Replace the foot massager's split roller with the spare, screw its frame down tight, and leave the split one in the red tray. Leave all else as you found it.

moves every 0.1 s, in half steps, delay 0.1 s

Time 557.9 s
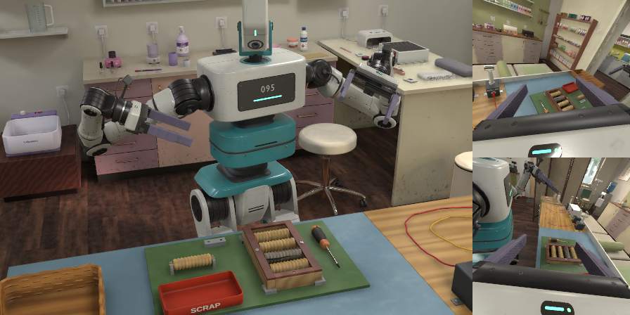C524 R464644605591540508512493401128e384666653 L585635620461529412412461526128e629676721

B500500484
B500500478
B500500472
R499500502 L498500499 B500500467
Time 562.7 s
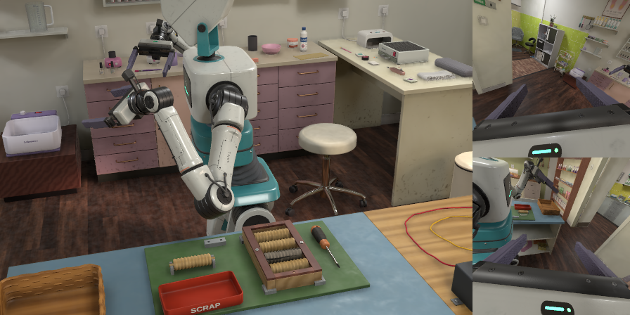C524 R407644758484540410401492514128e474666823 L391635637425529560548461579128e477676568

B546500500
B535500500
B520500500
hold
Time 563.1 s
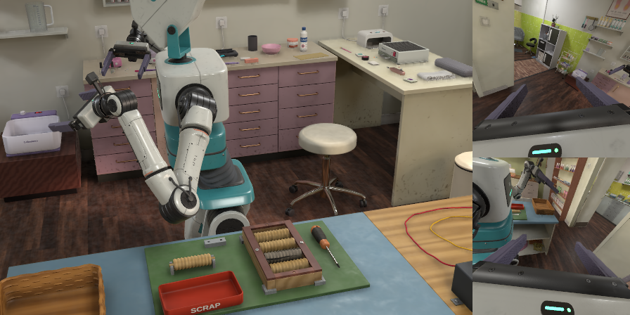C524 R386644754485540410401493513128e453666819 L370635633425529560548460578128e456676564

B499500505
B498500511
L498502499 B500500518
B500500525
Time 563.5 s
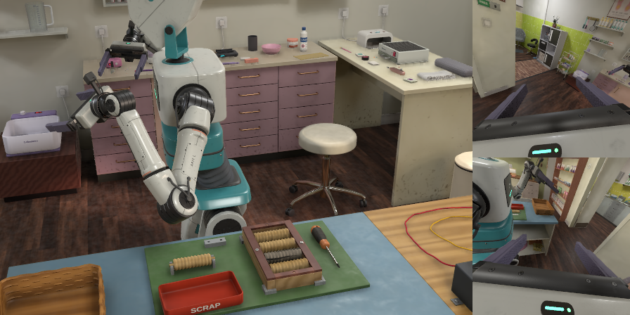C524 R384644752486540409401492512128e450666818 L371635631424529559547461579128e457676564

L501500498 B500500531
B501500537
B501500543
R497500498 B500500548
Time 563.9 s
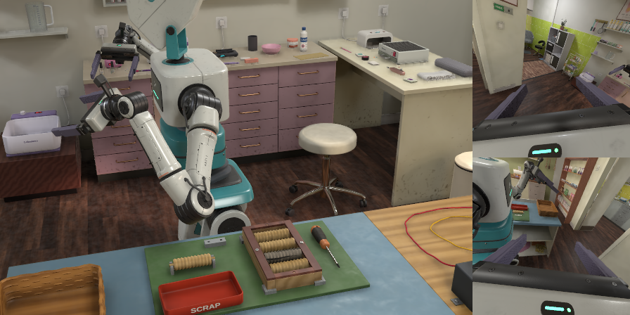C524 R379644744495540409400493503128e438666816 L377635622419529551539461583128e469676564

B500500553
B500500558
B500500563
B500500567
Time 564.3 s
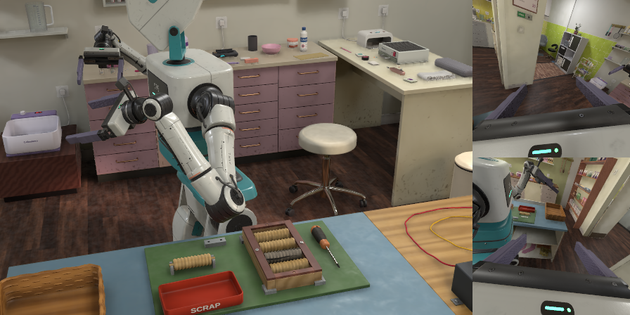C524 R371644729510540409401493486128e418666810 L389635609412529538525461588128e490676566

L503500500 B500500571
B500500574
L500500500 B500500576
B500500578
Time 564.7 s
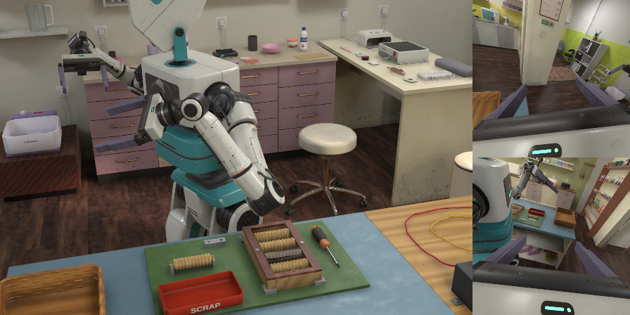C524 R365644707529540413407493465128e393666797 L409635594406529517505461592128e517676574

B500500580
B500500581
B500500582
B500500582
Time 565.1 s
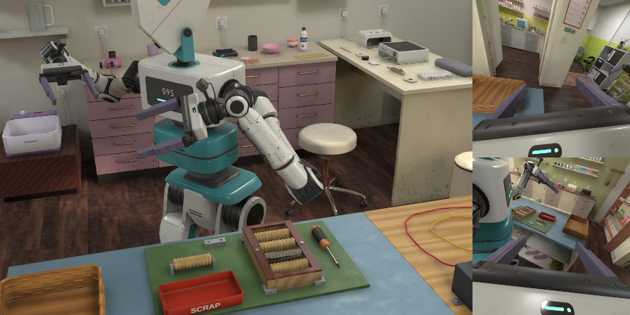C524 R364644682550540423418493443128e369666776 L435635583404529494482461590128e544676591

R500500500500500500500 B500500582
B500500581
B500500579
B500500577
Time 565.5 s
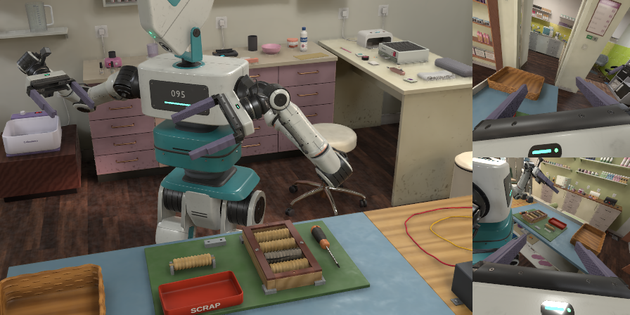C524 R370644657568540439436493424128e351666748 L463635578409529470460461583128e567676614

B500500575
B500500572
B500500568
B500500564
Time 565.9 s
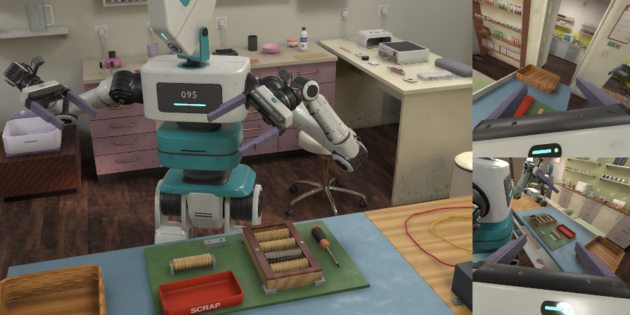C524 R381644635580540456455493411128e340666720 L490635581419529449442461571128e582676639

B500500559
B500500555
B500500550
B500500544
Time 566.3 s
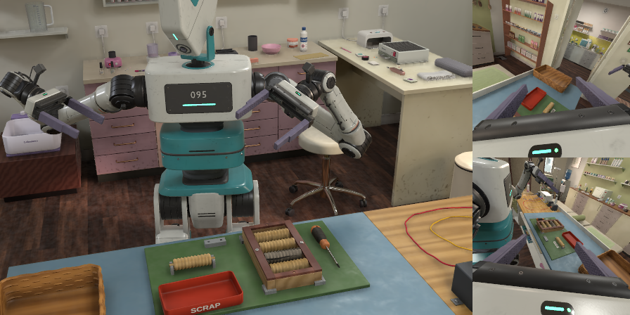C524 R393644620587540472473493404128e337666696 L510635588430529435429461559128e590676662

R499500502 L498500499 B500500539
B500500533
B500500526
B500500520
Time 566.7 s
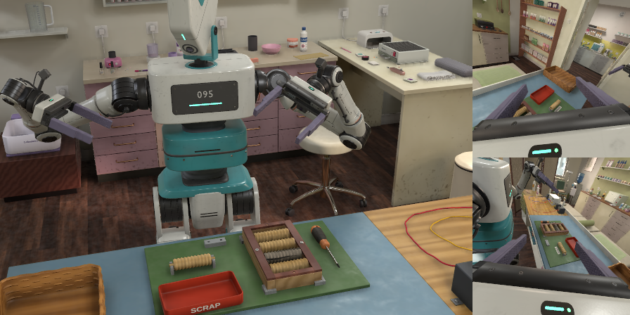C524 R402644612590540483485493401128e338666680 L522635594438529427423461550128e592676678

B500500514
L498500499 B500500507
hold
hold
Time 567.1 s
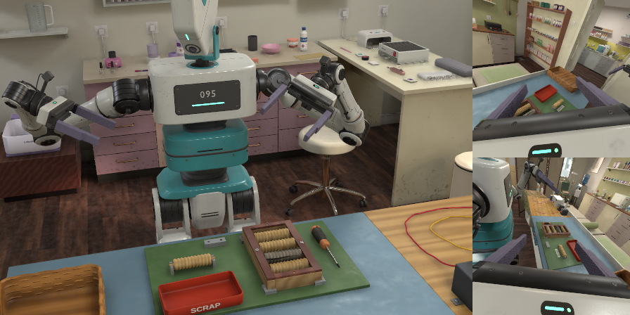C524 R405644609591540487489493401128e339666674 L527635596442529424420461546128e593676683

hold
hold
hold
L494500501497502500500
L485498504494508501500e498504503
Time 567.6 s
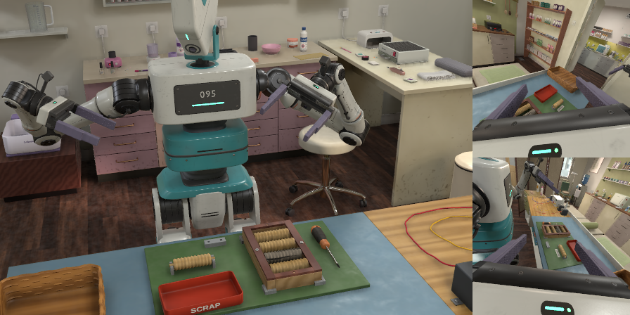C524 R405644609591540487489493401128e339666674 L526635596442529424420461546128e593676683

L477494505492514501500e498504506
L468492507486516502500e496506509
L460490511482518505500e494512513
L456484513478522507500e492514514
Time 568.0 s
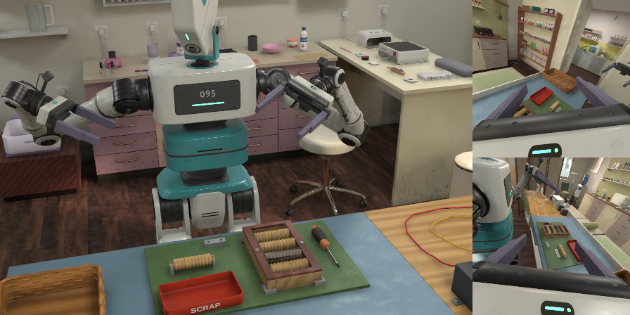C524 R405644609591540487489493401128e339666674 L522634597435523428425463556128e592677685

L458478514473522510500e490514517
L461472514471520514500e489520519
L466468513468516517500e487520518
L480462508465508522500e487520525
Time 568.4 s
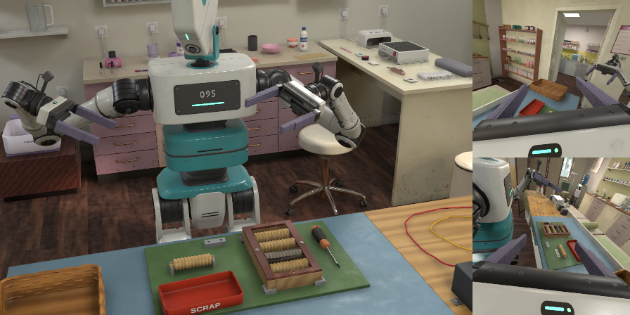C524 R405644609591540487489493401128e339666674 L512629600423504436438471573128e590681688

L493460503465502525500e485522528
L510462493466492527500e484520530
L528470481470482528500e483520535
L547482472476472527500e480520535
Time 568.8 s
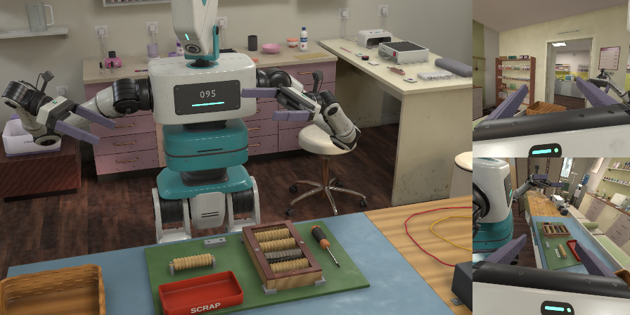C524 R405644609591540487489493401128e339666674 L510621600424474440443481580128e587685694

L564498462483462525500e481518538
L576522451492452521500e482514539
L586546448501448516500
L590572449510444510500e481510541
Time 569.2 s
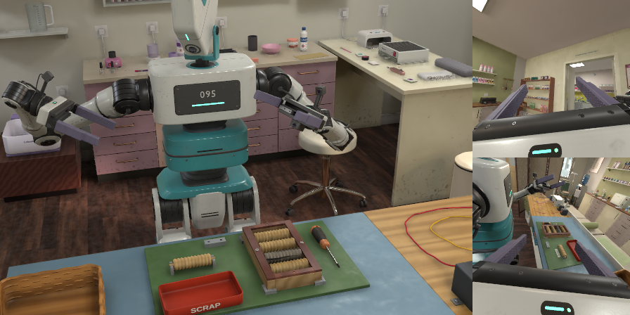C524 R405644609591540487489493401128e339666674 L524621592450453427426479564128e583689702

L589598453522444503500e484506540
L585622462532446496500e484502540
L576638475539450490500e485500538
L566648490545458488500e487498535
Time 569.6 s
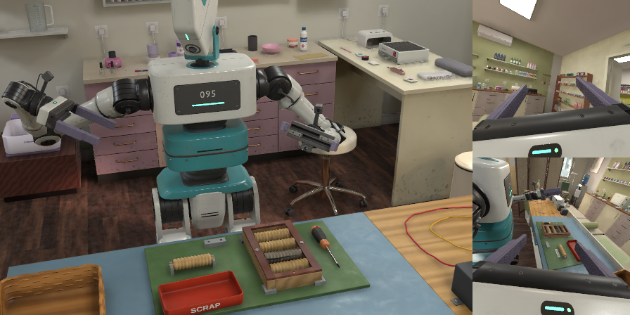C524 R405644609591540487489493401128e339666674 L543642582486465407408470525128e578691711

L555652505549464486500e489498534
L543648518550472481500e489496529
L531638529549480483500e490496527
L521624537546486483500e491496523
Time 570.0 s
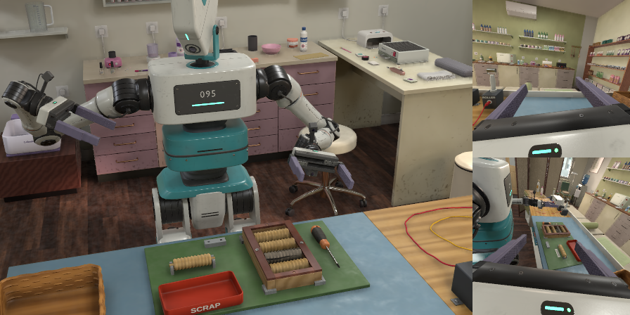C524 R405644609591540487489493401128e339666674 L556675583512500401403479488128e574691719

L514606539542490486500e493496520
L509588536535494488500e495496514
L503568531527496492500e498496510
L501548523519498494500e498498506
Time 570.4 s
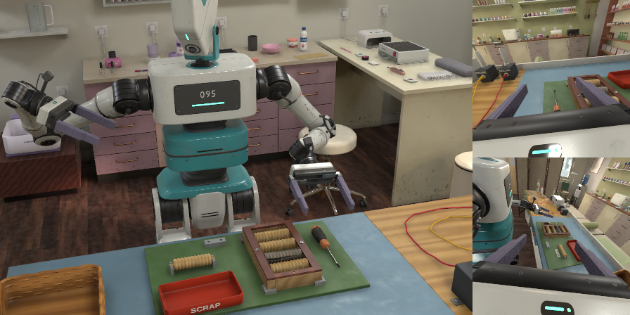C524 R405644609591540487489493401128e339666674 L559700592521529407403495476128e572690724

L501526513511500498500e499498504
L501508506
L500500500500500500500
hold
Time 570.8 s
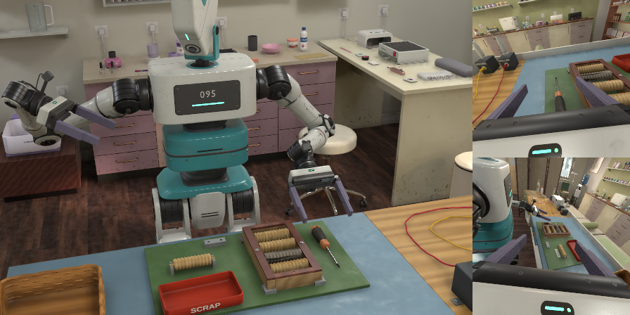C524 R405644609591540487489493401128e339666674 L559707595523538410403500475128e572690725

L500498500
hold
L499500502498500499500
L498504503
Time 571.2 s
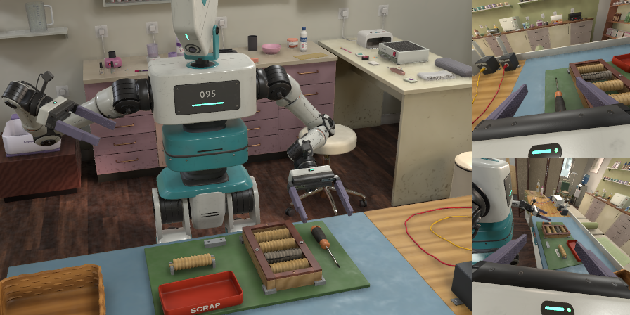C524 R405644609591540487489493401128e339666674 L559706595523537410403500475128e572690725

L499504502498500499500e514490498
Le538476485
Le544470480
Le543468477
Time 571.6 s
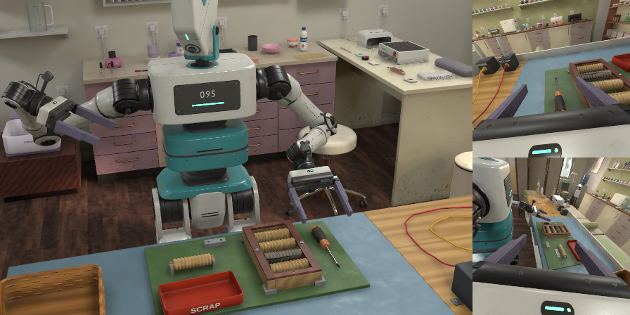C524 R405644609591540487489493401128e339666674 L559707596523536410403500475128e575687725

L499500502496500499460e526478487
L494506505491500499460e495500511
L488512511487500498460
L485514514483500496500
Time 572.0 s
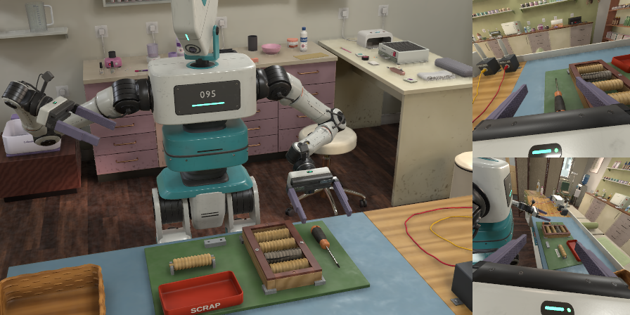C524 R405644609591540487489493401128e339666674 L559707596523533408403500475128e580684723

L487516515482500495460
L488518514481502496460
L490522510482502497464
L491528509483500496500
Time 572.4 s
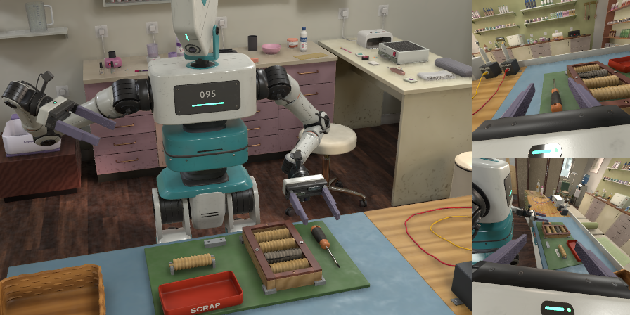C524 R405644609591540487489493401128e339666674 L555711599524519405403500476088e567689733

L494536505486500495500
L496542502491500496500
L500538500492500497500
L500530500494500498500
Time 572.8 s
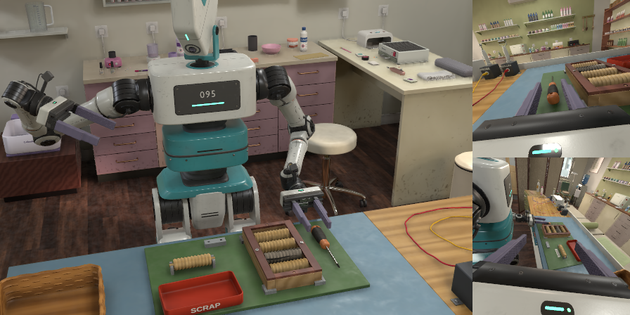C524 R405644609591540487489493401128e339666674 L554719600524509403403500476052e554693736

L498520499
L500512500
hold
hold
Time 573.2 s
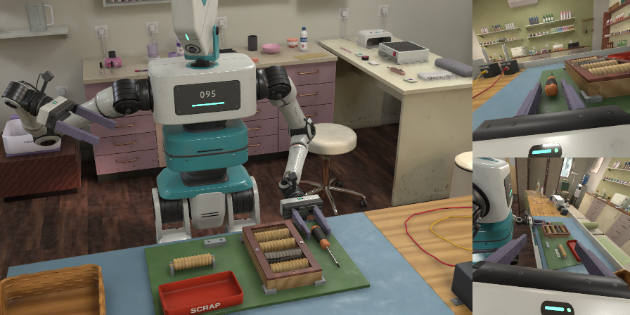C524 R405644609591540487489493401128e339666674 L554724600524506403403500476052e555695734

hold
L500502500499500502460
L500504500499500502460
L500504500498500499460
L500500500498500499460
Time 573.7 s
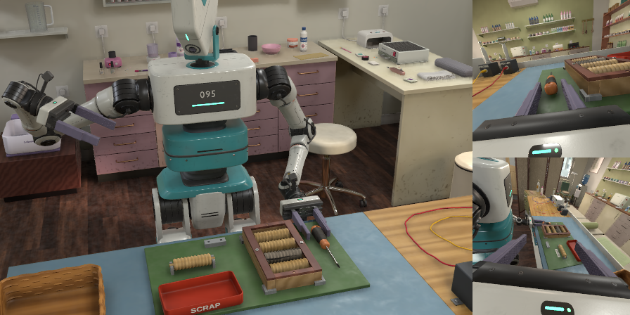C524 R405644609591540487489493401128e339666674 L554725600524506403403500476050e555695734

L500500500500500500469
hold
hold
hold
hold
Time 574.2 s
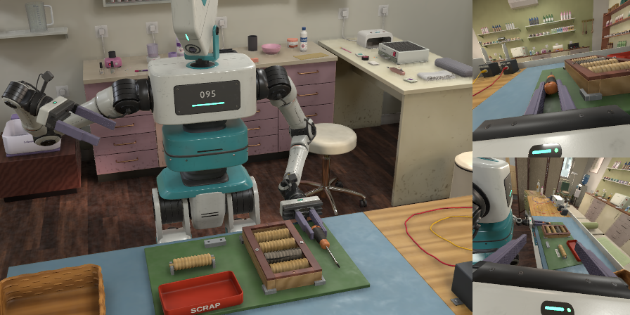C524 R405644609591540487489493401128e339666674 L554725600524505403403500476029e555695734

L500492500
L501484498
L502470490503500500500
L504456481506500502500
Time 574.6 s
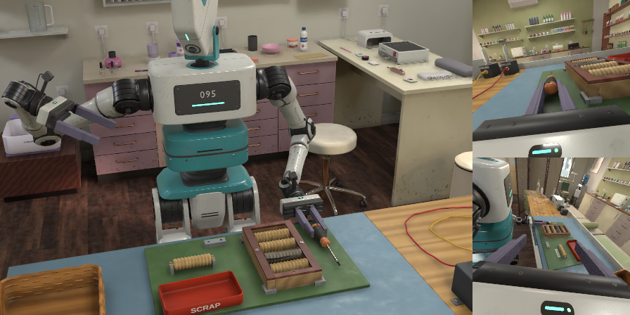C524 R405644609591540487489493401128e339666674 L554722600524506403403500476029e555694734

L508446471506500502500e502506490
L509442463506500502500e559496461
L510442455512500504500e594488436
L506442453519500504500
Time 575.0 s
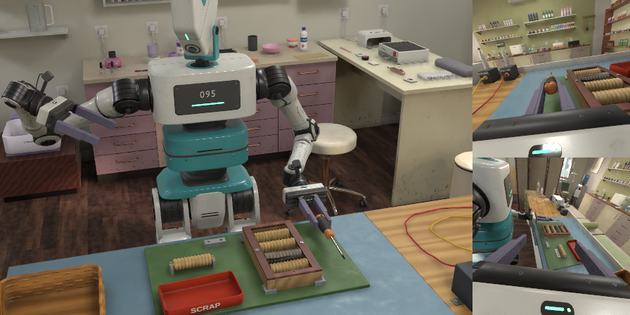C524 R405644609591540487489493401128e339666674 L556710593524512404403500476029e558695731

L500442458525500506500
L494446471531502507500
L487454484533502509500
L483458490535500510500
